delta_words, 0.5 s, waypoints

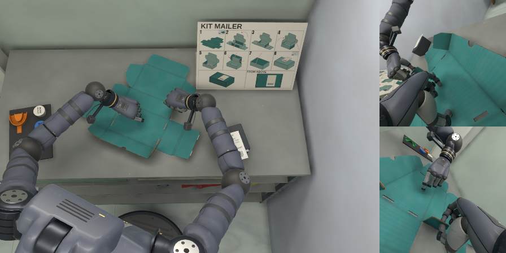R -53 1268 578, -13 98 15, -88 -18 43, 0, tips 17 34 107, 20 48 106, 7 44 65, -9 40 58, -21 40 52. L -224 1302 554, 10 98 20, -92 1 40, 41, tips 14 -9 118, 15 -86 119, 6 -44 74, -10 -40 66, -21 -39 60. Base. Camera 1314, 1 93 36, 100 -1 0

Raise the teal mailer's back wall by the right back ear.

R left 21 up 6 near 43 tipaway 15 ccw 2 tipright 7t503519487i505481484m500501498r499502498l500501498 L left 2 down 18 near 1 ccw 1 tipleft 1 open 7t506503501i499494501m500500500l500500500 B500500500
